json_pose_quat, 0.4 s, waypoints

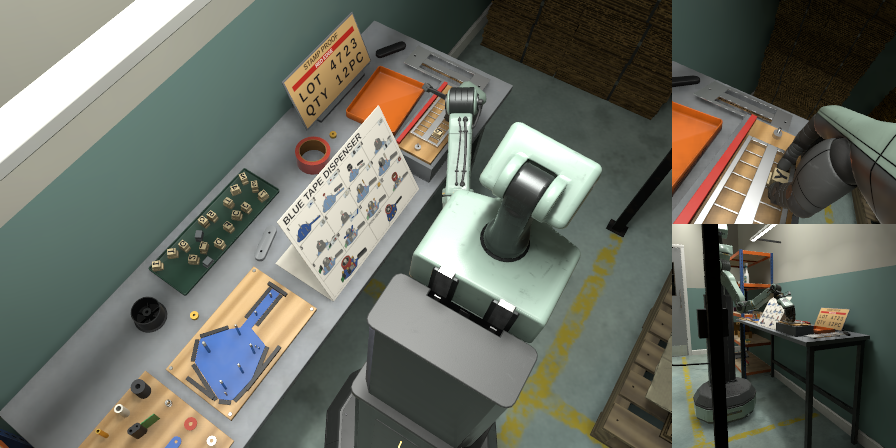R 688 331 954, 5 24 -97, 99 -10 3, 7, tips 20 38 148, 21 75 150, 9 54 76, -13 52 68. Base. Camera -426 -34 2296, 40 29 -87, 55 -84 -2
{"arm": {"position": [0.688, 0.331, 0.954], "rotation": [0.072, -0.736, -0.665, -0.101], "gripper": 0.007, "thumb": [0.020, 0.038, 0.148], "index": [0.021, 0.075, 0.150], "middle": [0.009, 0.054, 0.076], "ring": [-0.013, 0.052, 0.068]}, "base": [0.000, 0.000, 0.000]}

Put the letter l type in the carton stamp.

{"arm": {"position": [0.688, 0.331, 0.993], "gripper": 0.009, "thumb": [0.019, 0.035, 0.148], "index": [0.020, 0.076, 0.150], "middle": [0.008, 0.051, 0.087], "ring": [-0.013, 0.048, 0.078]}}
